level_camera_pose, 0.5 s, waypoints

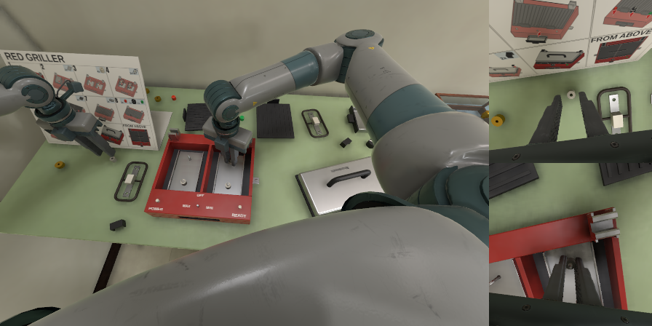R -45 556 319, 0 100 0, 90 0 -43, 16. L -466 534 338, 0 100 0, 100 0 -8, 33. Base. Camera 588, 0 87 49, 100 0 0
R489639330500600500590500457016 L383633335500600500600500492033 B500500500

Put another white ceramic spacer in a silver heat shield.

R489639330500600500590500457027 L384639334
